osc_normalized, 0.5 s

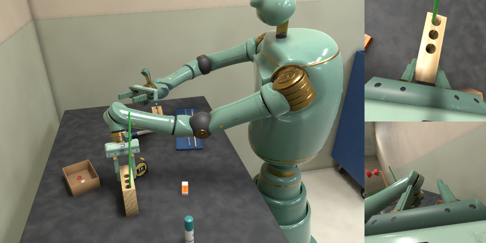R 624 87 263, 42 89 20, 90 -43 0, 56. L 594 324 82, -16 47 -86, 94 33 0, 40. Base. Camera 315 1140 752, 9 -87 -48, -100 -8 -3

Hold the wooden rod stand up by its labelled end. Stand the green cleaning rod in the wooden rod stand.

[0.000, 0.000, 0.000, 0.000, 0.000, 0.000, -0.03, 0.008, -0.018, 0.017, 0.006, 0.004, 0.001, -0.30, 0.000, 0.000, 0.000]
